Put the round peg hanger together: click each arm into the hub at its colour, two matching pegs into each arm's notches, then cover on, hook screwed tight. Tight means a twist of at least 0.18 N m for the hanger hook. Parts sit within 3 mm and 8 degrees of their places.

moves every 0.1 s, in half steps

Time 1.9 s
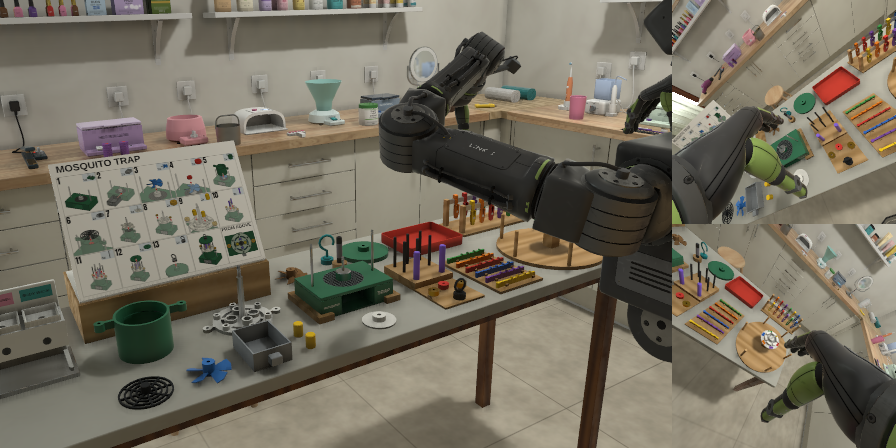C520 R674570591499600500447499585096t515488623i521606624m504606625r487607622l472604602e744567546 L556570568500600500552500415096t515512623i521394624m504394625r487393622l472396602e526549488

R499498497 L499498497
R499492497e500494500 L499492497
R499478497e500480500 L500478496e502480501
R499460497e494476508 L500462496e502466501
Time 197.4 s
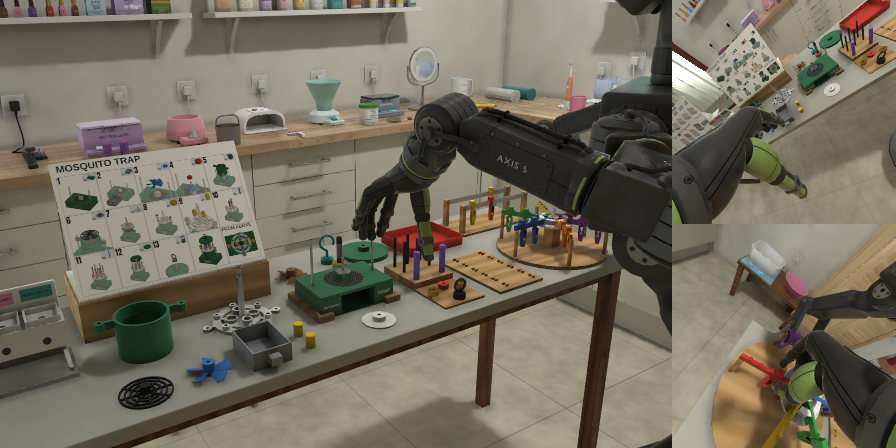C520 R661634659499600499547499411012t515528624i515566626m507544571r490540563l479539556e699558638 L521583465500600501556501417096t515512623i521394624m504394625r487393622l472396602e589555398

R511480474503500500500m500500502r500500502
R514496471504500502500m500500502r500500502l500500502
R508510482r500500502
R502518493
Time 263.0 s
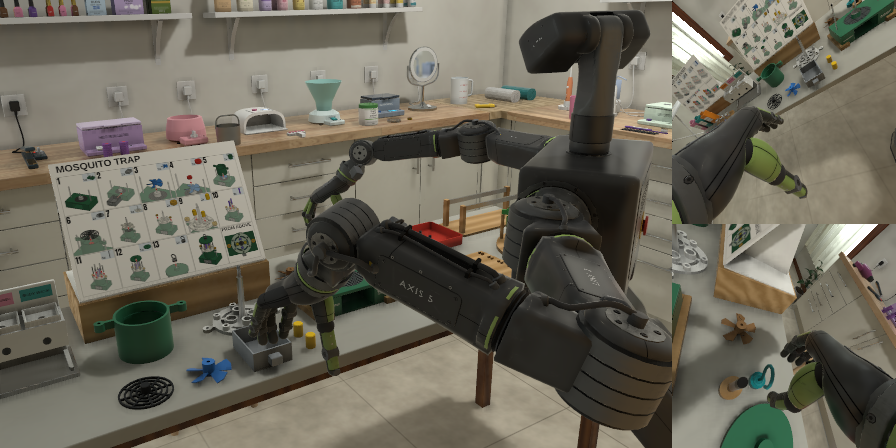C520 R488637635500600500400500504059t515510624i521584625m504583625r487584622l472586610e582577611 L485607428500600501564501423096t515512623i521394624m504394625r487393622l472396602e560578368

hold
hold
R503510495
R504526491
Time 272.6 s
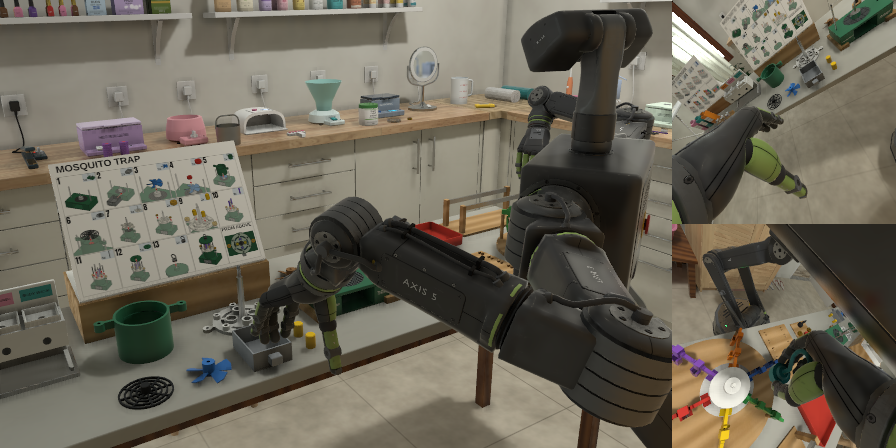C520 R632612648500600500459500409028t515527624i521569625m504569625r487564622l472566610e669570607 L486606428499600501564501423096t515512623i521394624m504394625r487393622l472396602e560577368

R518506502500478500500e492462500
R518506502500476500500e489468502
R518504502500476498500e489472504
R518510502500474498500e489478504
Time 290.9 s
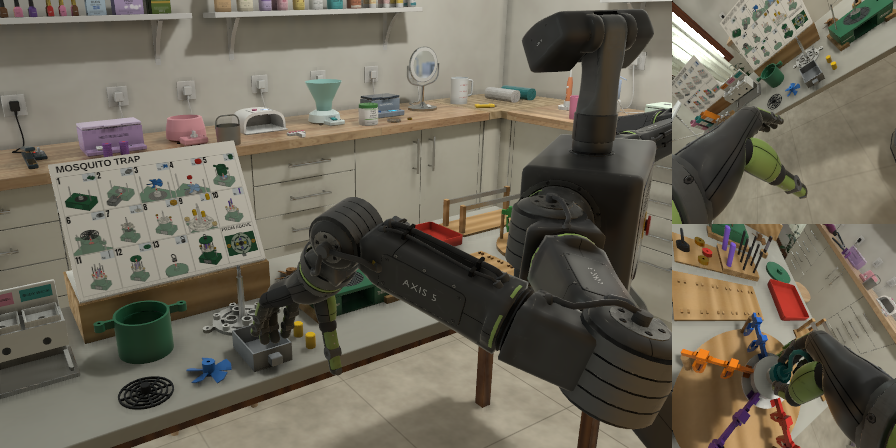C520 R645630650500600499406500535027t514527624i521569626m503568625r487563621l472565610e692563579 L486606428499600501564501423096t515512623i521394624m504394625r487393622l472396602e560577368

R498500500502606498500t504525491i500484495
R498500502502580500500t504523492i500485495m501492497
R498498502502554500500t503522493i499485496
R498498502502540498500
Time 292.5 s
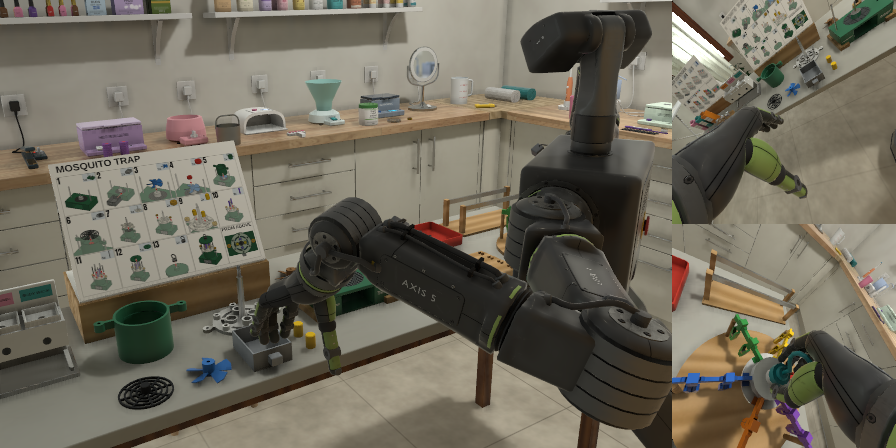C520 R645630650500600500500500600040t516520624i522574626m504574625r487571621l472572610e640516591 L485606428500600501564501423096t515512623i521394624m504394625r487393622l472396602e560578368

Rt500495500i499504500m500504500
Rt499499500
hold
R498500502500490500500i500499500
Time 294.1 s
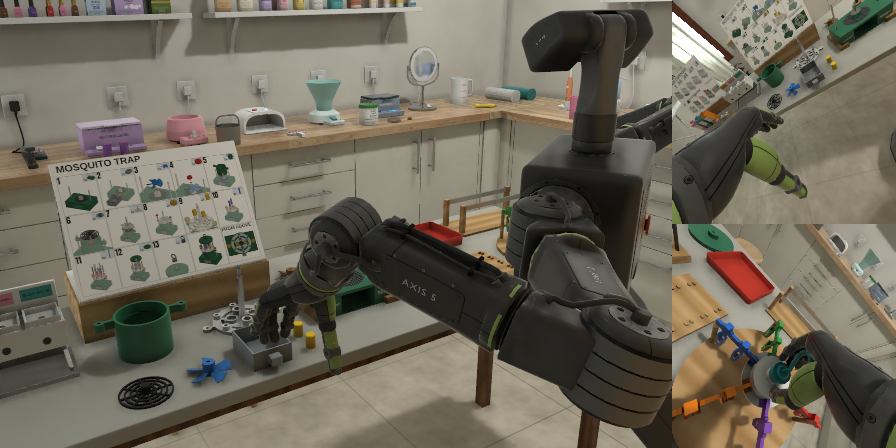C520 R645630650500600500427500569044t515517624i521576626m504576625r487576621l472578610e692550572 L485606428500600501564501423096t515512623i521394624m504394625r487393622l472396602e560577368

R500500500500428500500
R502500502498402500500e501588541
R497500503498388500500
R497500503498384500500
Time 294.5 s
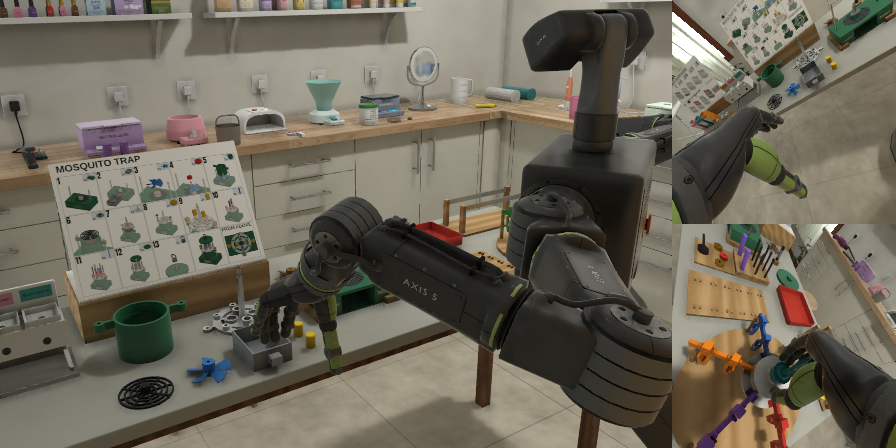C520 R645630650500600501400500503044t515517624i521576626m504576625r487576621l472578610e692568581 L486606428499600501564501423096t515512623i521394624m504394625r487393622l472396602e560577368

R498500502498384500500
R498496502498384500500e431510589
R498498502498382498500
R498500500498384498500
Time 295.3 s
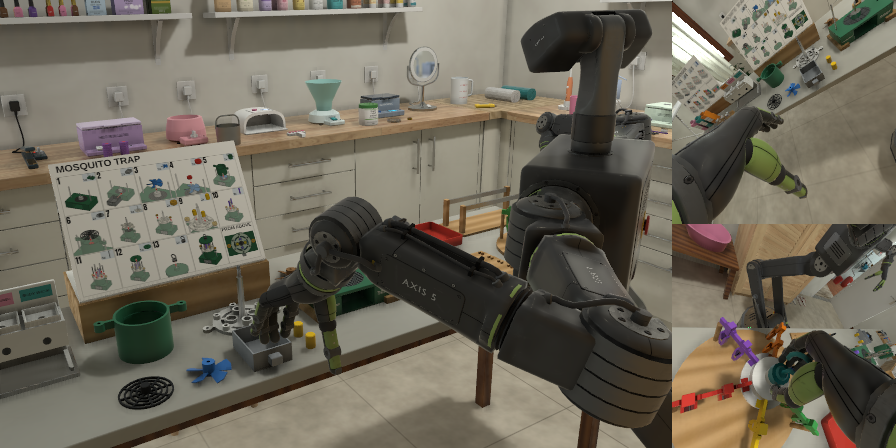C520 R645630650499600500484500401037t515521624i521572626m504574625r487571621l472574610e669574607 L486606428499600501564501423096t515512623i521394624m504394625r487393622l472396602e560577368

R498500502500478498500t500504500i500494500m500495500r500495500e489494506
R498500502t500503500i500495500m500495500r500495500l500496500
R498500500500500498500t500496501i500501500m500496501l500495500
Rt500501500i500497499m500499500r500496500l500494500
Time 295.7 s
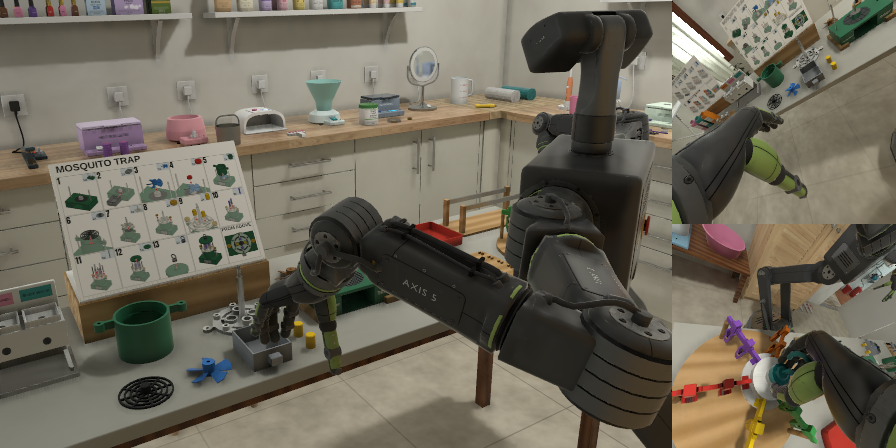C520 R645630650500600500490500401032t515523625i521570626m504569626r487566621l472568610e668573608 L486606428499600501564501423096t515512623i521394624m504394625r487393622l472396602e560578368

R498500502500502498500t501515497i499490498m500497499
R498500502500514500500t502527492i499484496m500494497
R498498502500530500500t502523493i499486496
R498498500500552500500t502522493i499484496m501492498r500498500l500498500
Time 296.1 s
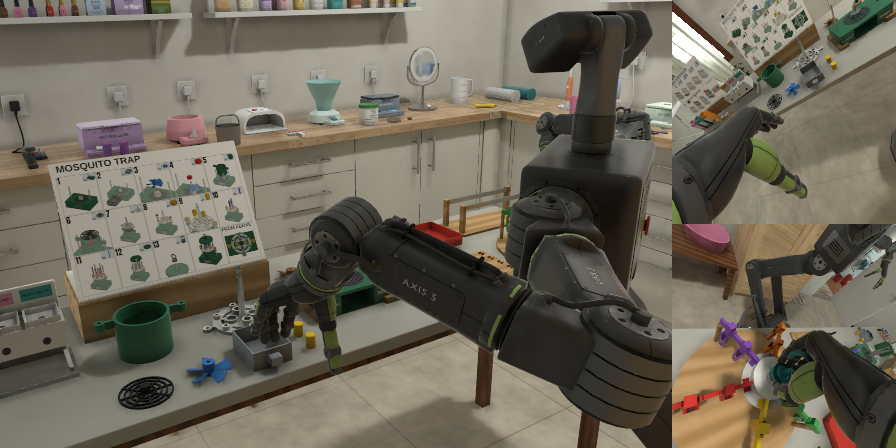C520 R645630650500600500474500403027t516527624i521569626m503569625r487563621l472565610e669572607 L486606428499600501564501423096t515512623i521394624m504394625r487393622l472396602e560578368

R498498500502574500500
R498498500502596500500
R498500498502608500500t501523492i499483495
R498500500502614500500t502526491i499481495m500491497
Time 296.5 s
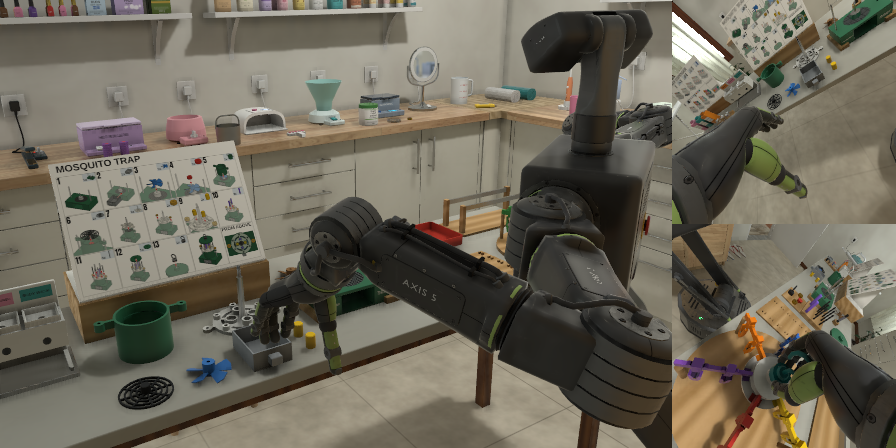C520 R645630650500600500417500445027t515527624i521568626m504568625r487562621l472563610e678569599 L486606428499600501564501423096t515512623i521394624m504394625r487393622l472396602e560578368

R498500500500618500500t502529489i499480493m500490496
R498500500500618500500t503530488
R498500500502618498500t502528490i499481494
R498500500502616498500t502527490m501491497
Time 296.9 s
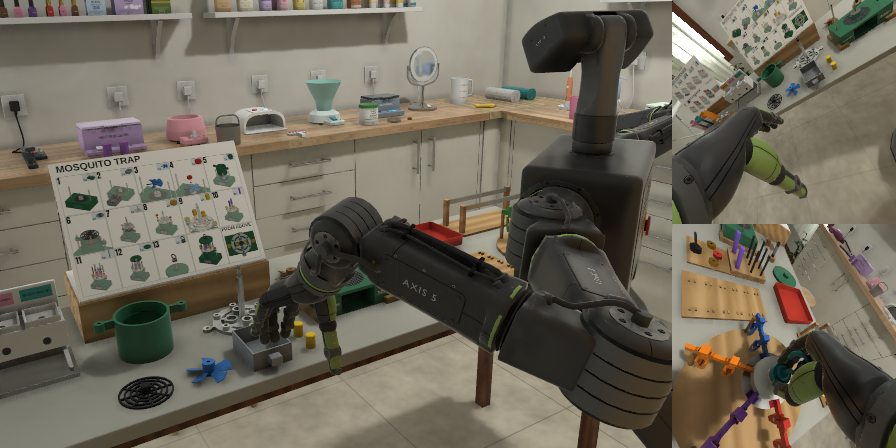C520 R645630650501600499404501529027t515527624i521568625m504568625r487562621l472563610e690561581 L486606428499600501564501423096t515512623i521394624m504394625r487393622l472396602e560578368

R500498500502612498500t502526491i499482495e500406443
R500498500502590500500t502524492i499483495m501492497
R498498500504564499500t502522493i499484496
R500498500502552498500t502521494m500492498e456422507
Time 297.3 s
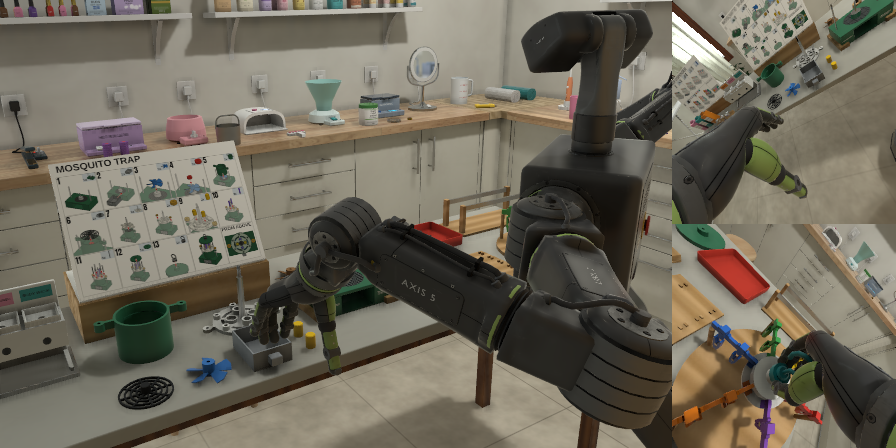C520 R645630650500600500438500579027t515527624i521568626m504568625r487562621l472563610e687542574 L485606428500600501564501423096t515512623i521394624m504394625r487393622l472396602e559577368

R500498500500550498500t501520494i499485496m500493498e438420519
R500498502500548498500t501518495i499486496
R498498502500546498500t501517495
R498496500500546500500
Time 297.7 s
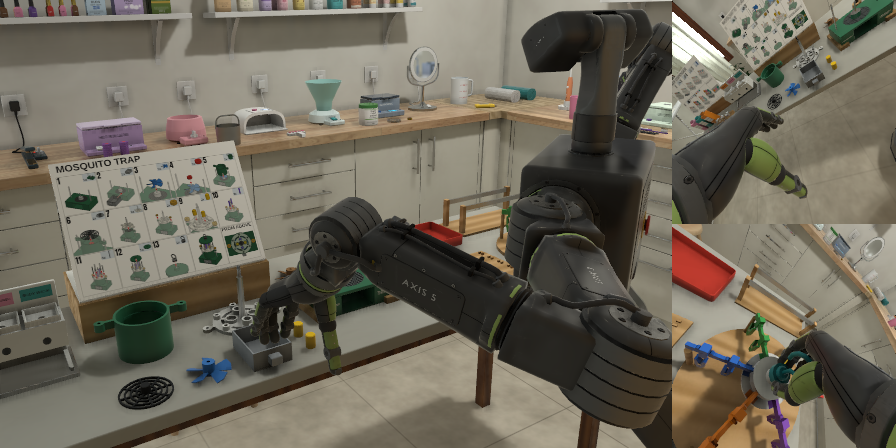C520 R645630650500600500470500595027t515526624i521568626m504568626r487562621l472563610e669524581 L485606428499600501564501423096t515512623i521394624m504394625r487393622l472396602e560577368

R498498500500544500500i499487497m500494498
R498498500500540498500t500508498i500494499m500497499
R498498500500536498500t500499500i500501500m500501500
R498498500500524500500t500497500i500503500m500503500r500503500l500503500e432490520
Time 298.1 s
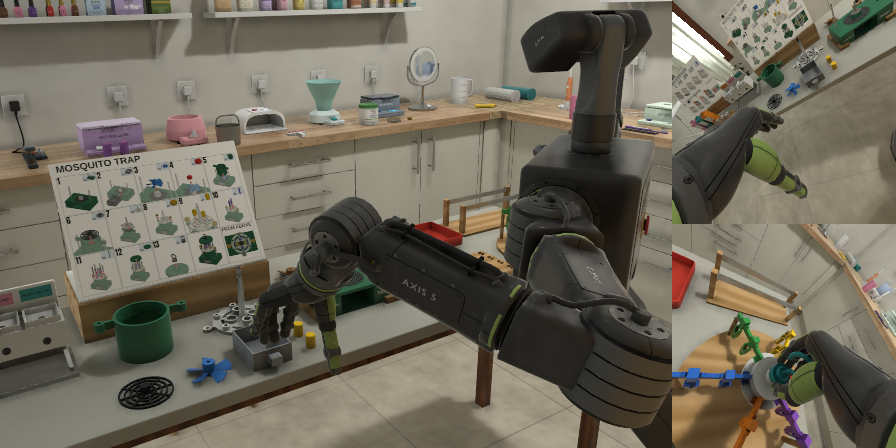C520 R645630650500600500498500600030t515524624i522569626m504570626r487562621l472563610e645516590 L485606428499600501564501423096t515512623i521394624m504394625r487393622l472396602e560577368

Rt501496500i500505500m500504500r500505500l500505500
Rt500491500i500508500m500508500r500514500l500512500
Rt500494500i499506499m500505499l500512500
R500500502i499503499l500510499
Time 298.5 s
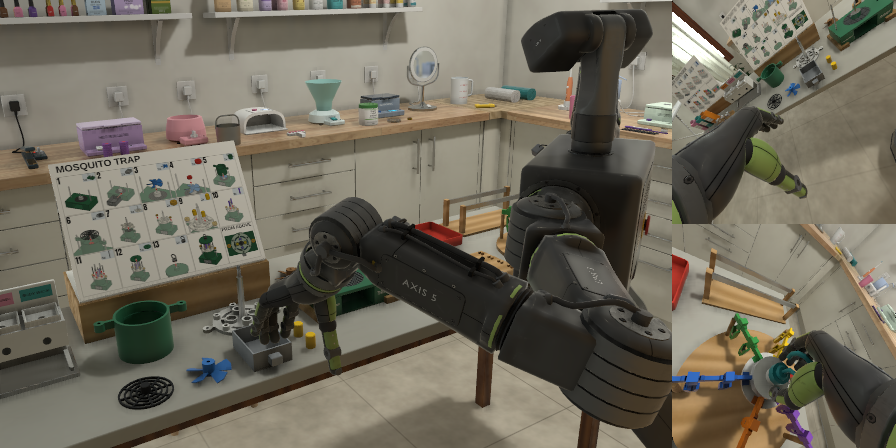C520 R645630649500600500500500600045t515517624i521577626m504576625r487575621l472576610e641516591 L486606428499600501564501423096t515512623i521394624m504394625r487393622l472396602e560577368

hold
R498500502500490498500i500499500
R498498502500478500500
R500498500500468500500
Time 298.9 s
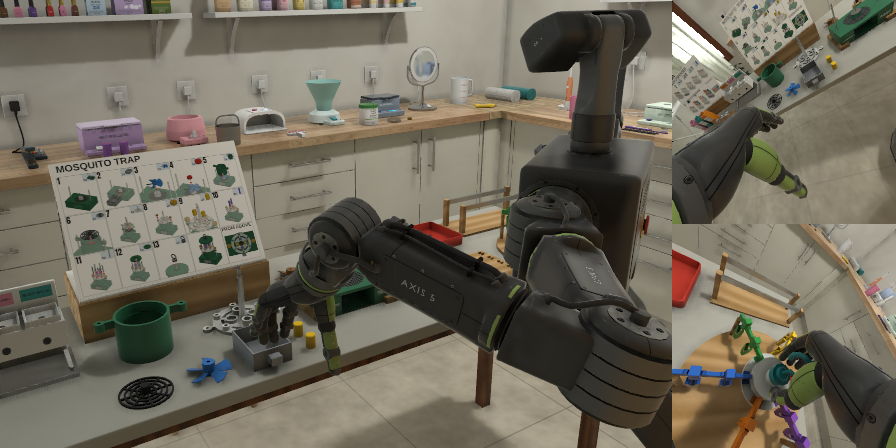C520 R644630650500600500489500599045t515517624i521576625m504576625r487576621l472579609e646516589 L485607428500600501564501423096t515512623i521394624m504394625r487393622l472396602e560577368

R502500498498464500500
R502502500498462500500
R500500502500462500500l501499500
R500500500500462500500e622578449
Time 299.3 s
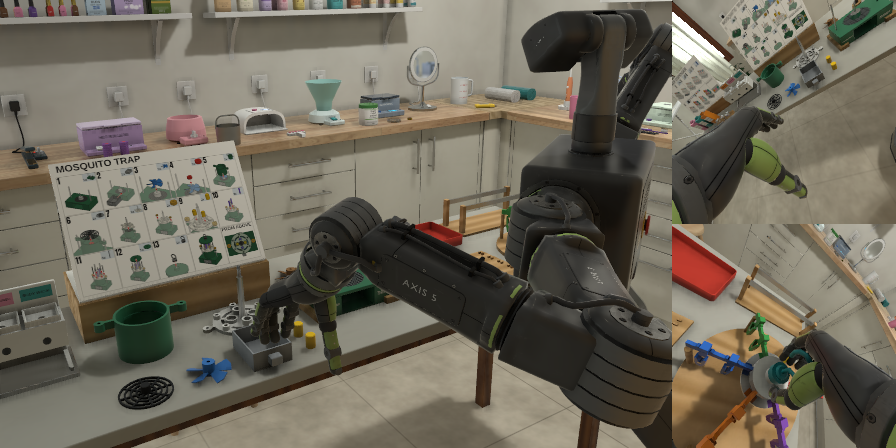C520 R645630650500600500462500592045t515517624i521576625m504576625r487576621l472579609e670525581 L486606428500600501564501423096t515512623i521394624m504394625r487393622l472396602e560577368

R500500500498460500500
R498500502498460500500e583592465
R496500501500460500500e551574481
R496498501500458500500e538564488
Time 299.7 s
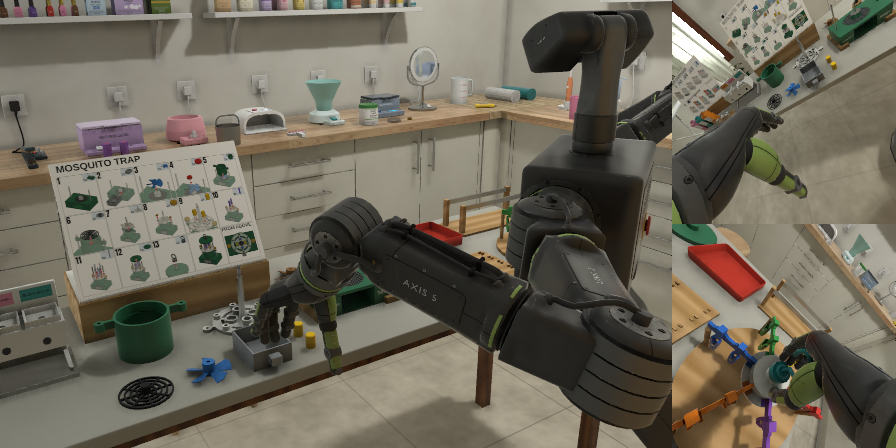C520 R645630650501600500436500577045t515517624i521576625m504576625r487576621l473578609e688543573 L486606428500600501564501423096t515512623i521394624m504394625r487393622l472396602e560577368

R496498499500446500500
R498500500498424502500
R500500502498406500500e508594537
R499500504500396500500
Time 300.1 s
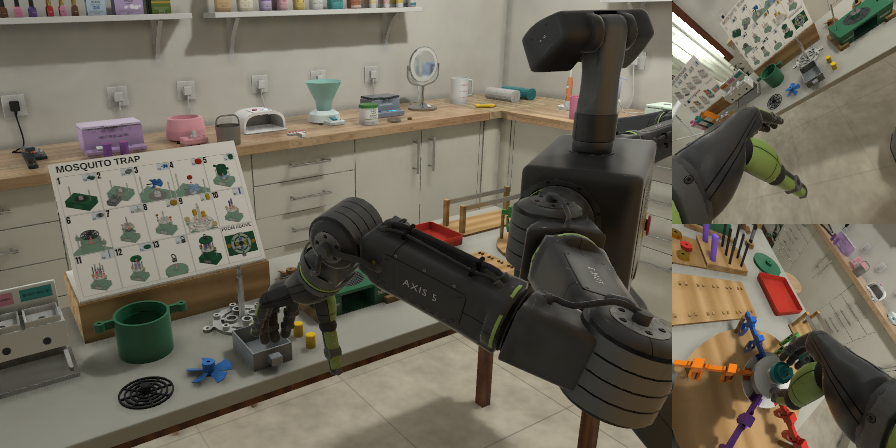C520 R645630650500600500404500528045t515517624i521576625m504576625r487576621l473578609e693563576 L486606428499600501564501423096t515512623i521394624m504394625r487393622l472396602e560577368

R498500502498392500500
R496498501498392500500
R498498502498392500500
R500498502498392498500e434508578
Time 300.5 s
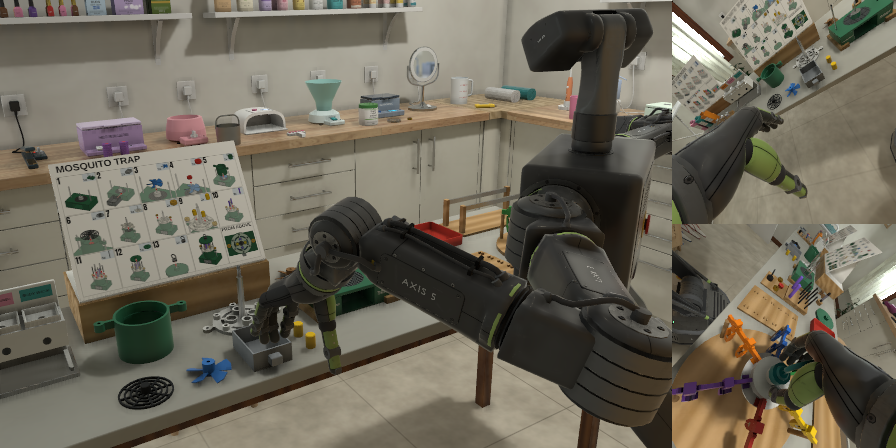C520 R645630650499600501414500449045t515517624i521576625m504576625r487576621l473578609e684571593 L485606428500600501564501423096t515512623i521394624m504394625r487393622l472396602e560577368

R498498502498396498500
R498500500498408498500
R498500500498424498500t500510500i500491500m500491500r500491500l500489500
R498498500498448498500t500512500i500489500m500489500r500489500
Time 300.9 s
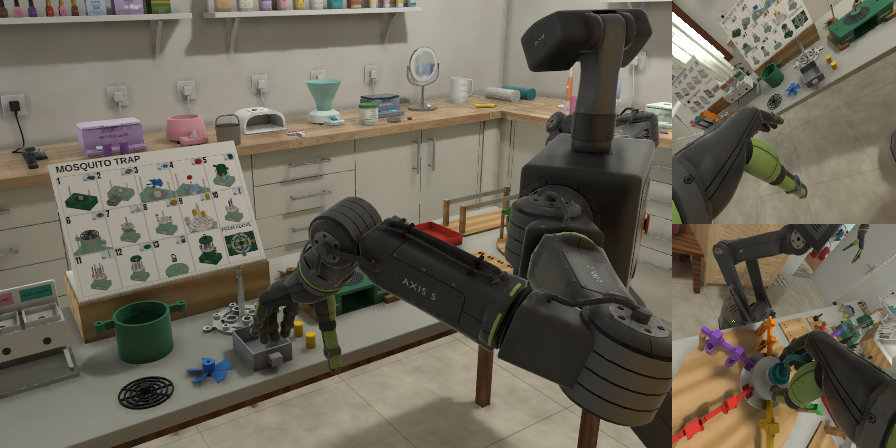C520 R645630650499600500460500408035t515522624i521571625m504572625r487572622l473572609e672573604 L485606428500600501564501423096t515512623i521394624m504394625r487393622l472396602e560577368

R500500500498468498500t500502500i500498500m500499500r501495500l500496500
R498500500t501510498i500496499m501500500r501498500l500499500
Rt502522493i500490497m501498499
Rt503532488i499484495m500492497r500499500
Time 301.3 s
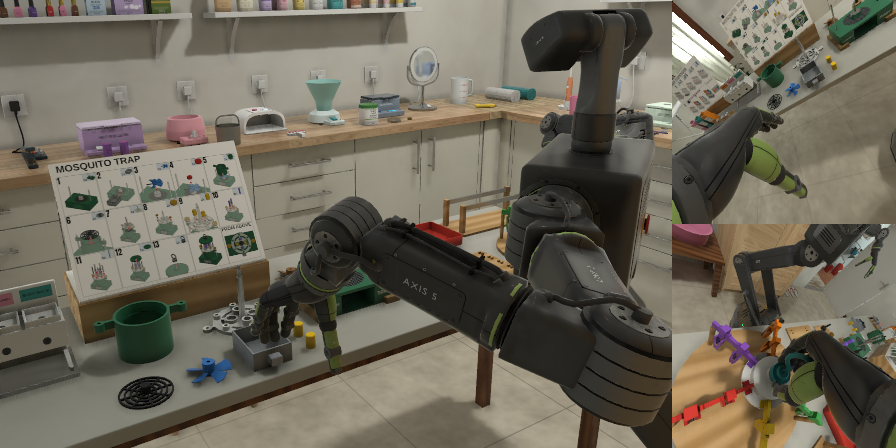C520 R645630650500600500469500405028t515526624i521569625m504569625r488567621l473569609e670573606 L486606428499600501564501423096t515512623i521394624m504394625r487393622l472396602e560577368

Rm500494498
Rt503531489i499481495m500492498r500497500l500497500
hold
Re502506498
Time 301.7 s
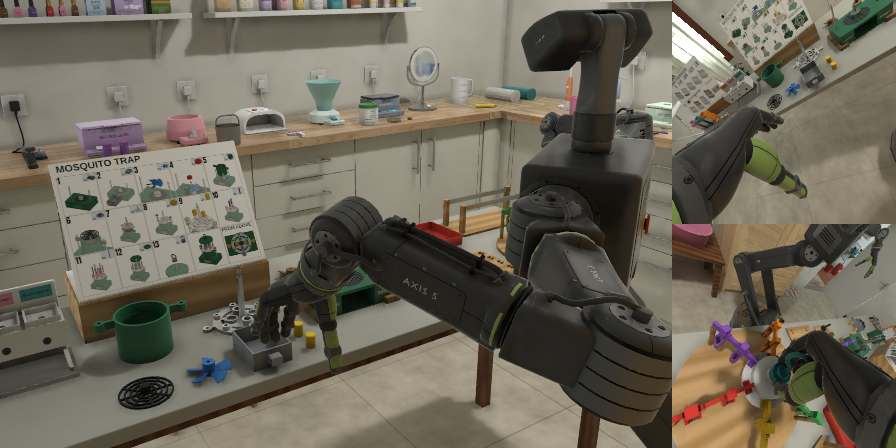C520 R645630650500600500469500405027t515527624i521569625m504568625r488565621l473567609e670573606 L486606428499600501564501423096t515512623i521394624m504394625r487393622l472396602e560577368

hold
R497498497500506500500
R497498497500518500500
R497498497500536498500t504529489i499482494
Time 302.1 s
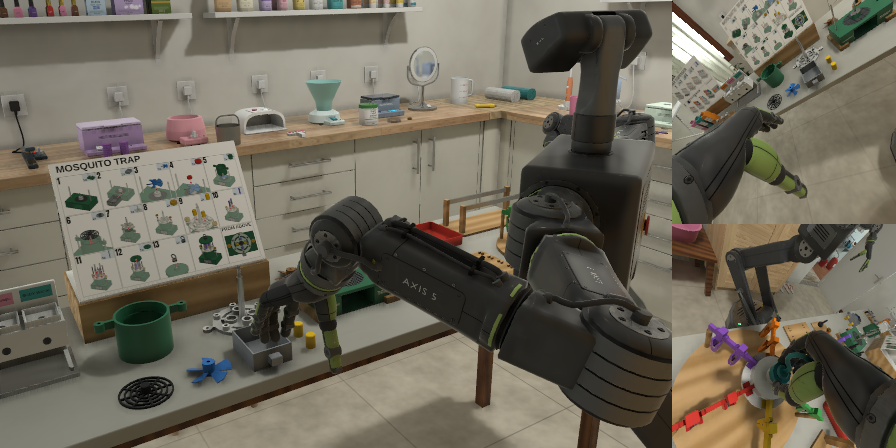C520 R645630650500600500460500408027t514527624i521569625m504568625r488564621l473566609e671574606 L486606428499600501564501423096t515512623i521394624m504394625r487393622l472396602e560578368

R497500497502558498500
R497500497502578500500e548500457
R498498498502596500500
R497500497500608500500
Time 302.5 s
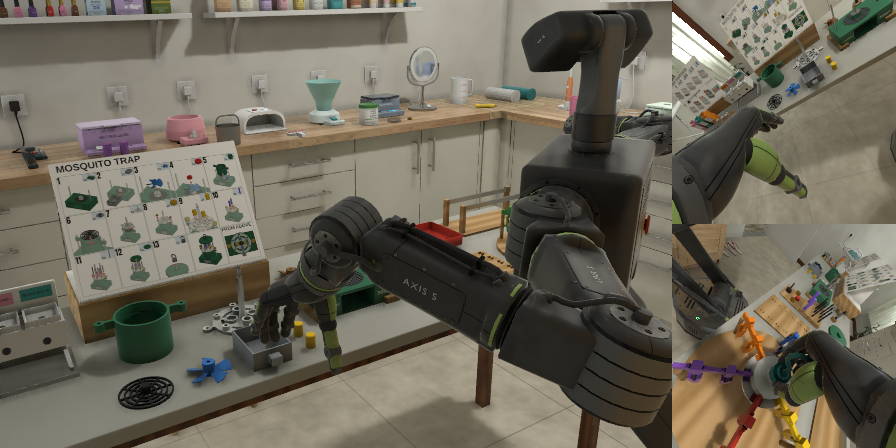C520 R645630650501600500415501447027t515527624i520569625m504568625r488564621l473566609e680573598 L486606428499600501564501423096t515512623i521394624m504394625r487393622l472396602e560577368

R497500497500612500500e568494417
R497500497502612500500
R497500497502612500500t504530488
R496500499502610500500
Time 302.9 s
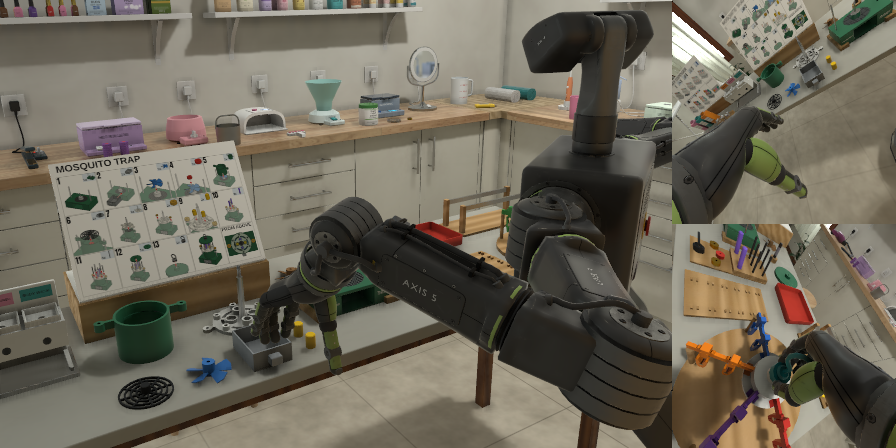C520 R645630650501600500404501527027t515527624i520569625m504568625r488564621l473566609e692570580 L486606428499600501564501423096t515512623i521394624m504394625r487393622l472396602e559578368

R498500500502602500500
R498498500502592500500
R498498502502570500500
R498498502502546500500
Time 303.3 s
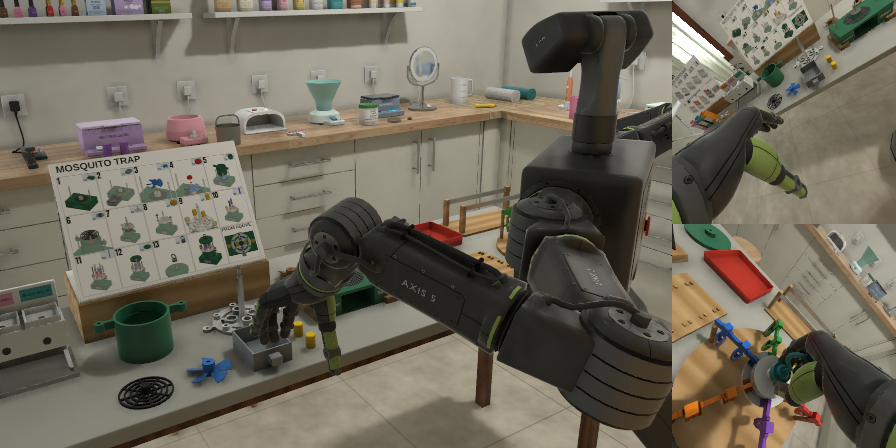C520 R645630650500600500435500576027t515528624i520569625m504569625r488564621l473566609e693554571 L485607428500600501564501423096t515512623i521394624m504394625r487393622l472396602e559578368

R498498502500534500500
R498498502500532500500
R500498502500534498500e455428517
R500496502500534498500e441422524
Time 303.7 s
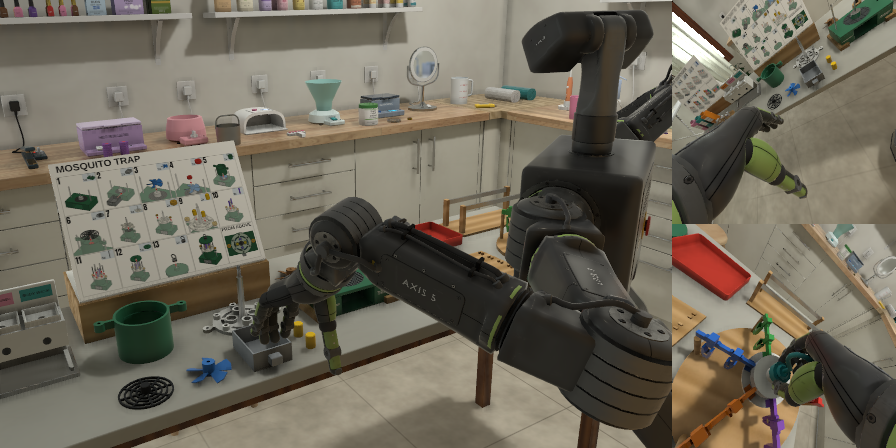C520 R645630650501600500455500589027t515528624i521570625m504569625r488564621l473566609e686539574 L485606428499600501564501423096t515512623i521394624m504394625r487393622l472396602e559578368

R498498502500530500500e437430527
R496498499500528500500e466466513
R496498499500528500500
R500498502500530502500e532530486
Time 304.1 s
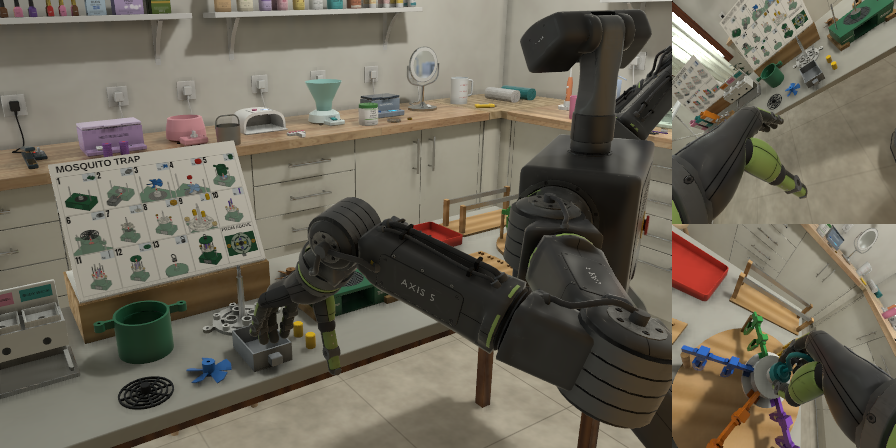C520 R645630649500600500475500597027t515528624i520570625m504569625r488564621l473566609e680533576 L485606428500600501564501423096t515512623i521394624m504394625r487393622l472396602e560577368

R500498502500528500500
R498498502500528498500
R498498502500528500500
R498498502500526500500
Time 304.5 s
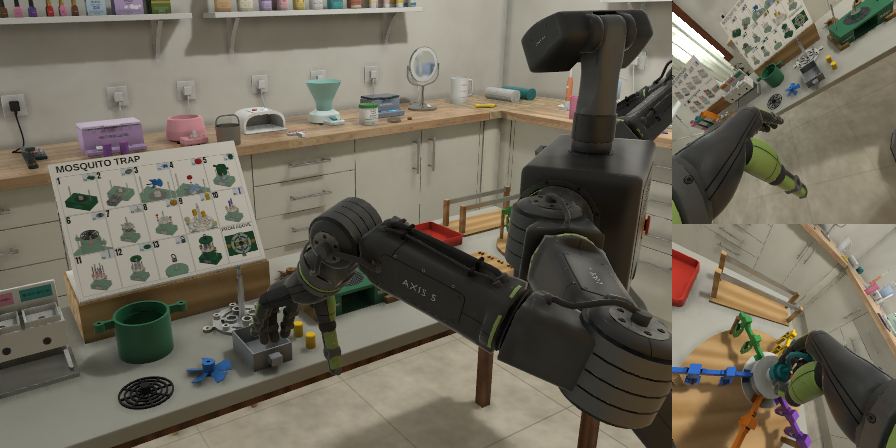C520 R645630649500600500495500600027t515528624i521570625m504569625r488564621l473566609e685538575 L485606428500600501564501423096t515512623i521394624m504394625r487393622l472396602e560577368

R498498502500532500500
R498500502498562500500
R498498502500592500500e478518553
R497498503500606498500
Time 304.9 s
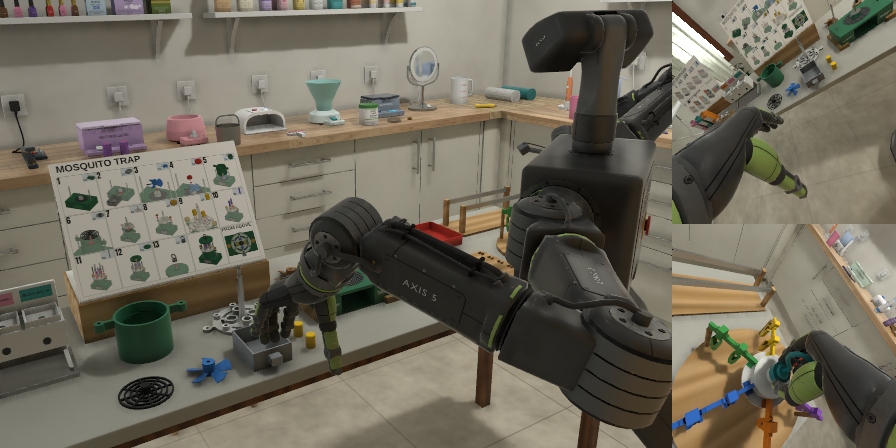C520 R644630650500600500546500589027t515528624i521570625m504569625r488564621l473566609e683543581 L486606428499600501564501423096t515512623i521394624m504394625r487393622l472396602e560577368

R497498503500610498500t503528490i500480494m501491497
R500498502500610500500
R500498502500610500500
R500498502500610500500
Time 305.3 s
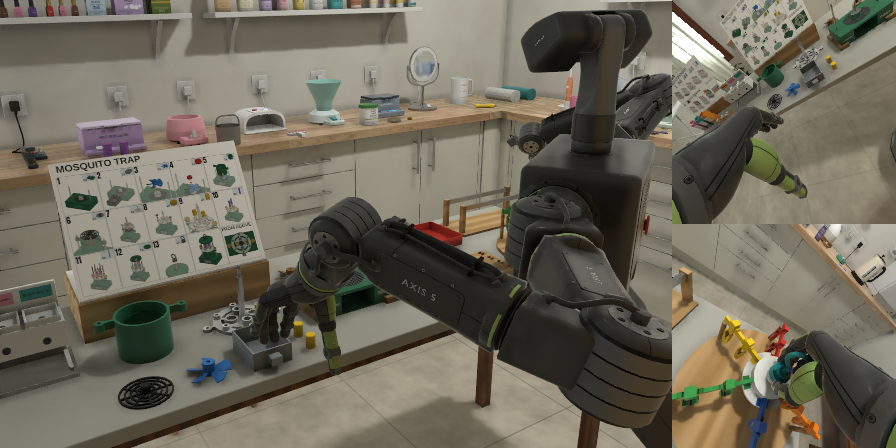C520 R644630650500600501596500527027t514527624i522569625m504569625r488564621l473566609e675552597 L485606428500600501564501423096t515512623i521394624m504394625r487393622l472396602e560577368

R500500500500610500500t504527490i498482495m500492497
R498500500498598500500
R498498500498582500500t503520494i499487497m500494498e470534532
R498498500500560500500t500507499i501495499m500498500e477510520
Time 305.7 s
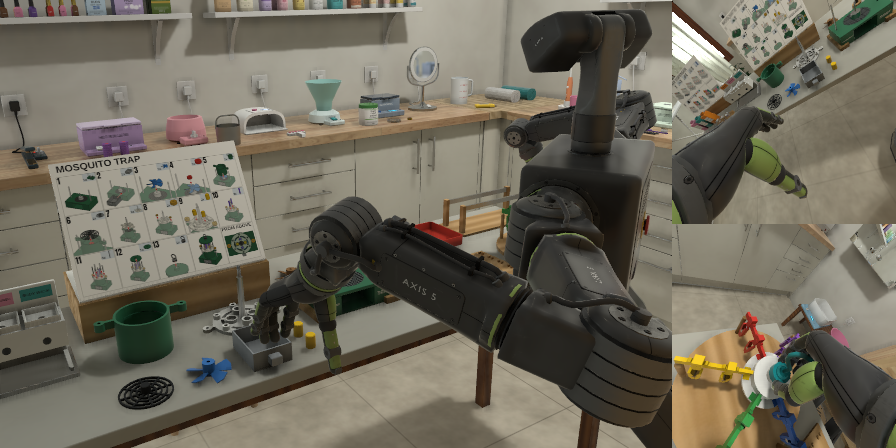C520 R644630650500600500592500461027t515527624i521569626m504569625r488564621l473566609e669561606 L486606428499600501564501423096t515512623i521394624m504394625r487393622l472396602e560577368

R498498500500538500500t499499500i501501500m500501500r500501500l500501500
R498498500500518500500t500497500i500503500m500503500r500504500l500504500
Rt500496500i500505500m501505500r500506500l500506500
Rt501491500i500508500m500508500r500511500l500511500
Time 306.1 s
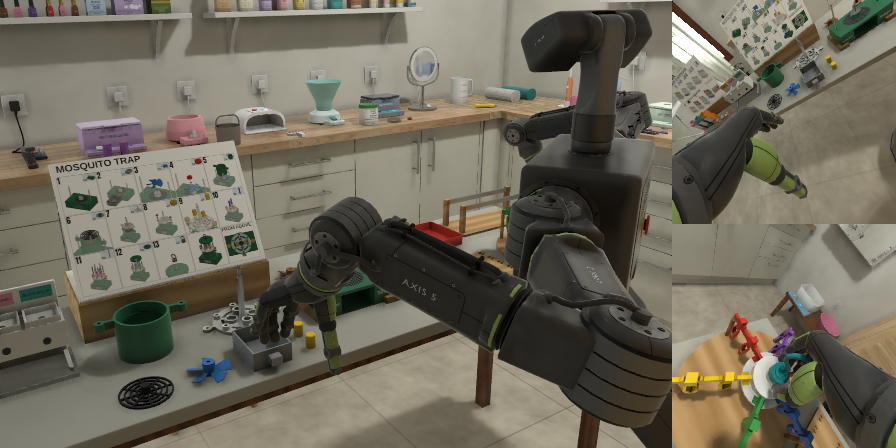C520 R645630650500600500586500450036t514523624i522573626m504573625r488569621l472571609e667562607 L486606428499600501564501423096t515512623i521394624m504394625r487393622l472396602e560577368

Ri500504500m500504500
Rt501496500i499501500
R498498500500498500500e496490501
R498498500500486500500e497480497
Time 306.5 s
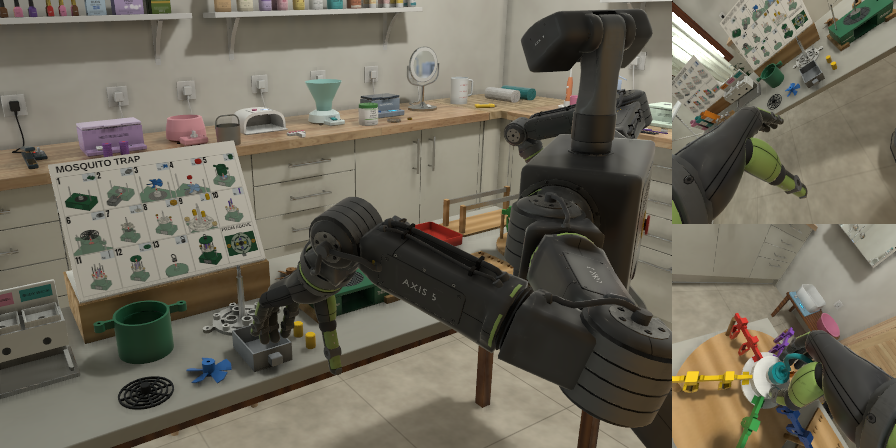C520 R645630650500600500587500451044t515517624i521576626m504576625r488576622l472578609e667561607 L486606428499600501564501423096t515512623i521394624m504394625r487393622l472396602e560577368

R498498500500472500500
R498498500500448500500e505466487
R498498500500426500500
R498498500498404498500
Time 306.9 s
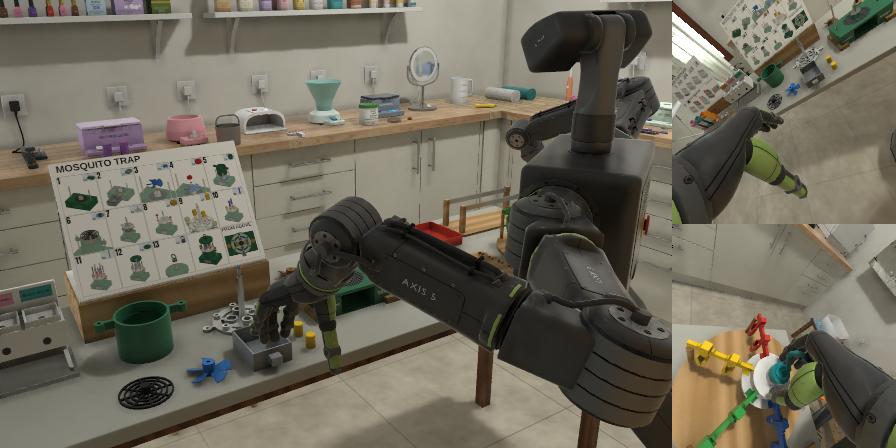C520 R644630650500600500600500494044t515517624i521576626m504576625r488577622l472578609e668554604 L485606428499600501564501423096t515512623i521394624m504394625r487393622l472396602e560577368

R498498500498390500500
R498498498500386500500
R498498498500384500500
R498498500498384500500
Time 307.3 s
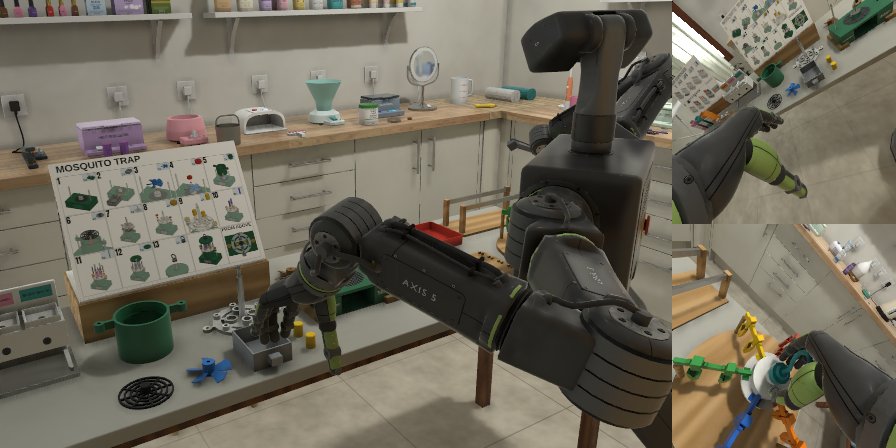C520 R644630650501600500569500572044t515517624i521576626m504576625r488577622l472578609e674541592 L486606428500600501564501423096t515512623i521394624m504394625r487393622l472396602e560577368

R500498500498386500500
R500498500500390502500
R500500500500396502500
R502498502500406500500
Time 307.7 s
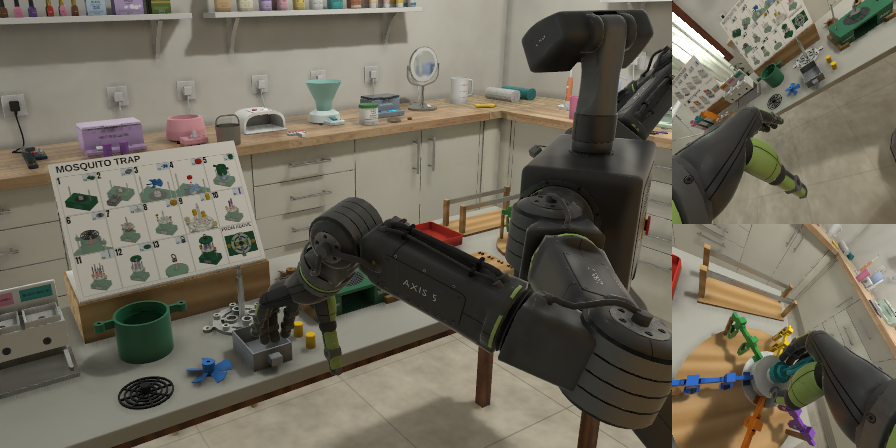C520 R644631649501600500495500600044t515517624i521576626m504576625r488577622l472578609e679533579 L486606428499600501564501423096t515512623i521394624m504394625r487393622l472396602e560577368

R501498504500418500500
R500496508502424500500e416446537
R498496508502416500500e426472547
R499498504498402502500e454504551
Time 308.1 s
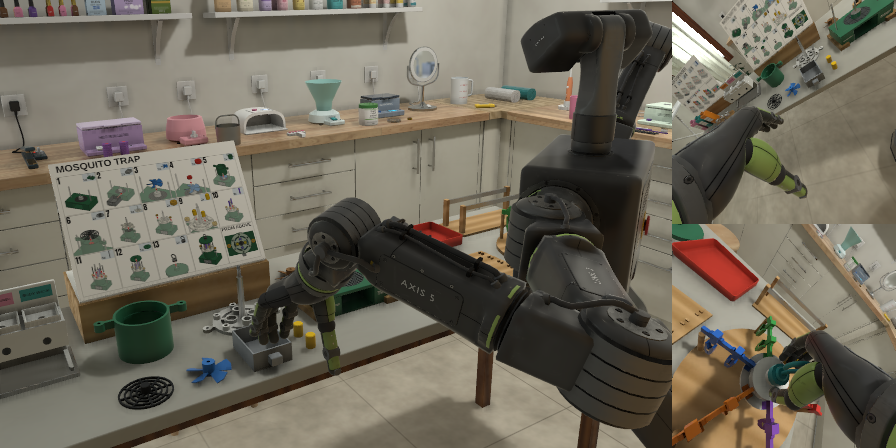C520 R644630650501600501437500578044t515517624i521576626m504576625r488577622l472578609e664523585 L485607428500600501564501423096t515512623i521394624m504394625r487393622l472396602e559577368

R500500500496392501500
R502500500498386502500
R500500502498384502500
R497500503498384500500
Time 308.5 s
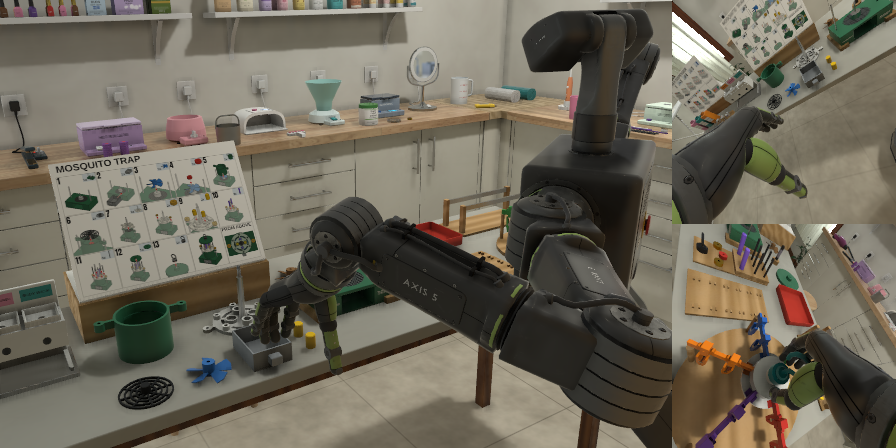C520 R645630649500600500400500503044t515517624i521576626m504576625r488577622l472578609e661531596 L486606428499600501564501423096t515512623i521394624m504394625r487393622l472396602e560577368

R495500503498384500500
R495500503498384500500
R495498503498384500500
R495498503498384500500
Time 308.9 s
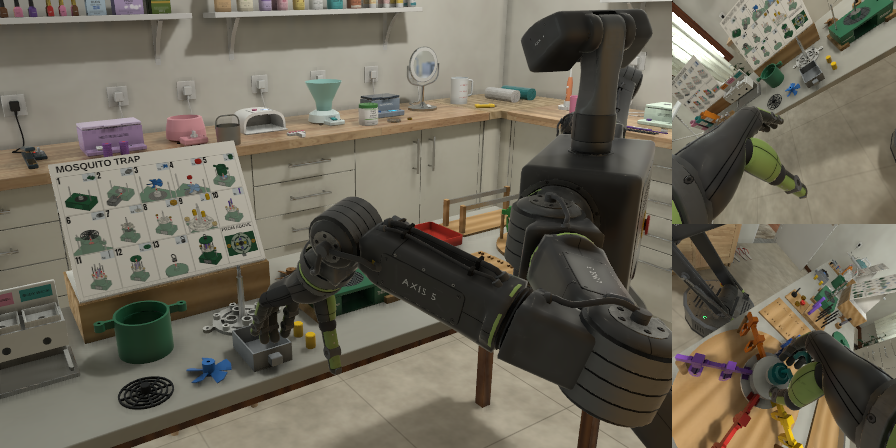C520 R645630650500600500433500425044t515517624i521576626m504576625r488577622l472578609e658544606 L485606428500600501564501423096t515512623i521394624m504394625r487393622l472396602e560577368

R495498503498392500500e462530533
R496500501498406500500
R496498501500426500500t500512500i500489500m500489500r500489500l500489500
R496498501500448500500t500509499i500495499m500498499r500493500l500494500
